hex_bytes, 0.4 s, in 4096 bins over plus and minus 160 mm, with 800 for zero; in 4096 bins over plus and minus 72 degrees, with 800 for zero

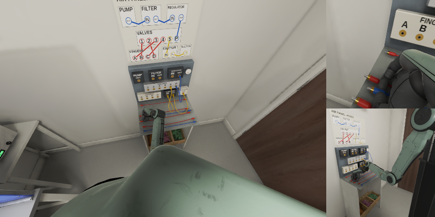R -170 827 539, -44 89 -8, -20 -1 98, 0, tips 23 43 128, 26 67 131, 8 52 80, -14 49 72. Base. Head -65 52. Camera 1625, 0 79 62, 100 0 0

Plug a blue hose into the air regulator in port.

7B37FA7D2800800800FEA80080080080080080080080D7D77FF8107CE800800800800800
